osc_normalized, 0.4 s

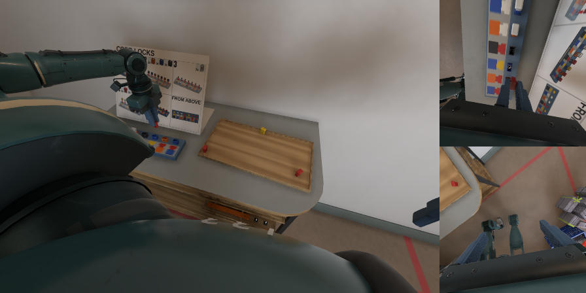R 343 -176 1032, 0 0 -100, 0 -100 0, 110. L 317 551 873, 0 -1 -100, 94 33 0, 13. Base. Head 40 48. Camera 90 50 1281, 52 43 -74, 64 -77 0

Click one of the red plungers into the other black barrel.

[0.000, 0.000, 0.000, 0.000, 0.000, 0.000, -1.00, -0.171, 0.239, -0.070, 0.006, 0.004, 0.089, 1.00, 0.000, 0.000, 0.000, 0.000, 0.000]
